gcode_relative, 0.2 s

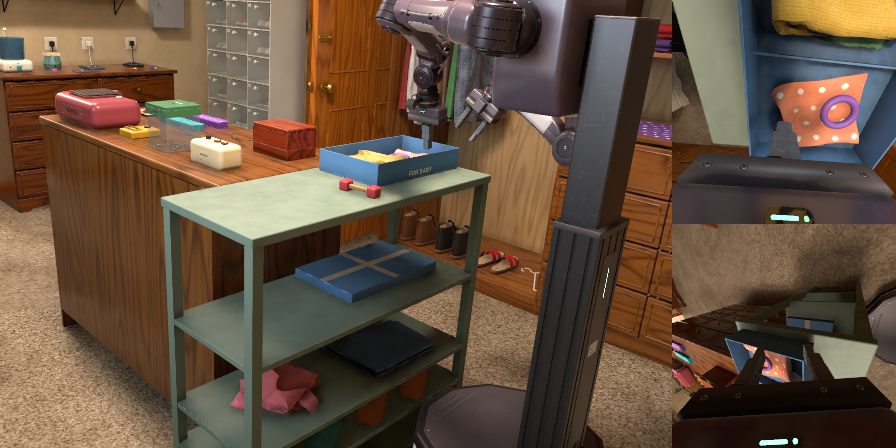R 419 -263 1010, 49 14 -86, -87 0 -50, 55. L 462 -126 977, 0 -15 -99, 100 -1 0, 0. Base. Camera -646 1422 1362, 65 -69 -33, -71 -70 5

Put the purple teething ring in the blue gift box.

T2 G91 G1 X-11.0 Y-3.0 Z-17.1 A-0.4 B0.0 C0.0 S0.0
